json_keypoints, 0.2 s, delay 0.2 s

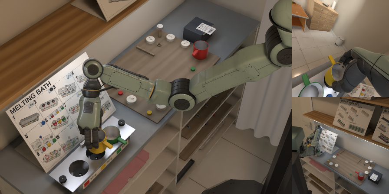R 709 86 156, -1 -1 -100, 11 99 -1, 65, tips 20 14 149, 31 98 150, 8 98 149, -14 52 67. Base. Camera 479 1081 1422, 3 -69 -72, -100 -4 0
{"arm": {"points": [710.3, 86.5, 275.8, 704.4, 43.5, 156.0, 713.7, 128.1, 155.5], "thumb": [19.9, 13.7, 148.5], "index": [31.2, 98.1, 149.7], "middle": [8.4, 97.8, 149.4], "ring": [-13.5, 52.2, 66.9]}, "base": [0.0, 0.0, 0.000]}

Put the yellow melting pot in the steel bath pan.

{"arm": {"points": [719.3, 88.9, 254.3, 716.4, 53.3, 134.5, 721.7, 123.3, 134.2], "thumb": [21.6, 42.2, 143.8], "index": [29.7, 82.6, 147.9], "middle": [8.2, 83.4, 146.6], "ring": [-13.5, 52.3, 66.8]}}
